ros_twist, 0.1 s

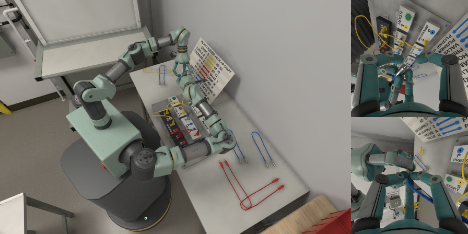R 580 77 245, 53 75 -39, -51 -8 -86, 7, tips 0 -12 145, 8 6 144, -10 7 145. L 601 104 221, -23 -30 -92, 80 48 -36, 31, tips 0 22 133, 19 -11 133, -22 -14 133. Base. Camera -60 -489 1044, 41 40 -82, 71 -71 0

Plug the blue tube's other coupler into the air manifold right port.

right_twist: {linear: {x: -0.024, y: -0.100, z: 0.005}, angular: {x: -0.02, y: 0.66, z: -0.26}}
right_gripper: {position: 0.000}
right_thumb: {thumb_x: 0.000, thumb_y: 0.000, thumb_z: 0.000}
right_index: {index_x: 0.000, index_y: 0.000, index_z: 0.000}
right_middle: {middle_x: 0.000, middle_y: 0.000, middle_z: 0.000}
left_twist: {linear: {x: -0.012, y: 0.023, z: -0.031}, angular: {x: 0.12, y: -0.02, z: 0.19}}
left_gripper: {position: 0.029}
left_thumb: {thumb_x: 0.000, thumb_y: 0.000, thumb_z: 0.000}
left_index: {index_x: 0.000, index_y: 0.000, index_z: 0.000}
left_middle: {middle_x: 0.000, middle_y: 0.000, middle_z: 0.000}
cmd_vel: {linear: {x: 0.000, y: 0.000}, angular: {z: 0.00}}
